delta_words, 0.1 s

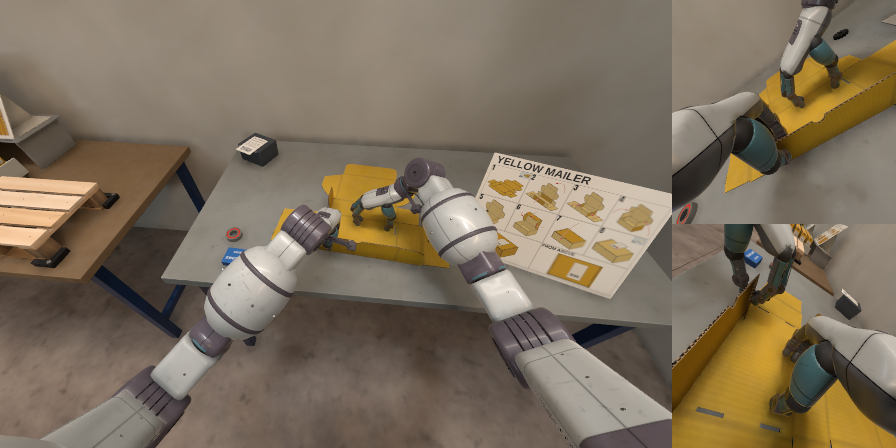R 123 676 588, 0 100 0, -95 0 31, 76, tips 19 9 153, 28 106 154, 6 103 154. L -16 645 490, 2 100 9, -19 9 -98, 5, tips 20 -46 152, 29 -72 154, 6 -71 153. Base. Head 3 49. Camera 1498, 0 75 66, 100 0 0

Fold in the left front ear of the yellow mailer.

R right 2 down 28 near 5 tipnear 1 tipright 1 close 3t502503500i502498501m500501501 L right 1 up 8 away 3 tipaway 0 open 2t500501500i500499500m500498500 B500500500
